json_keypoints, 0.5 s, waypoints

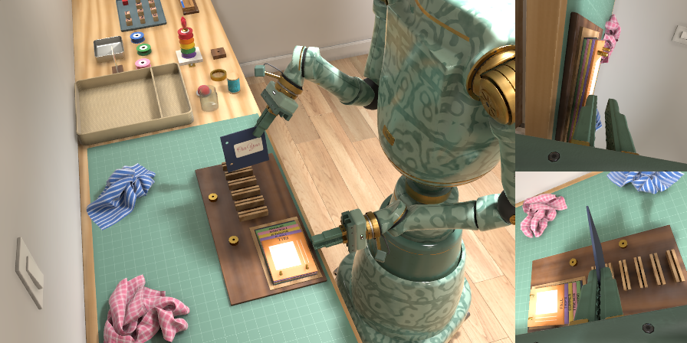R 448 -121 234, 66 16 -73, 5 -98 -17, 2. L 369 122 48, 99 -1 -10, 10 0 99, 12. Base. Camera 678 912 1125, -15 -70 -70, -96 26 -5
{"right": {"points": [368.7, -140.7, 321.7, 447.4, -110.5, 235.6, 448.6, -132.4, 231.8]}, "left": {"points": [249.5, 123.3, 61.0, 370.5, 121.5, 64.3, 367.1, 121.6, 32.5]}, "base": [0.0, 0.0, 0.000]}

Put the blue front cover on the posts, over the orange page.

{"right": {"points": [377.4, -169.7, 317.2, 441.2, -102.8, 240.0, 443.5, -120.0, 229.7]}, "left": {"points": [271.2, 148.3, 109.4, 385.7, 108.3, 122.6, 382.5, 108.9, 78.9]}, "base": [0.3, 0.0, 0.000]}
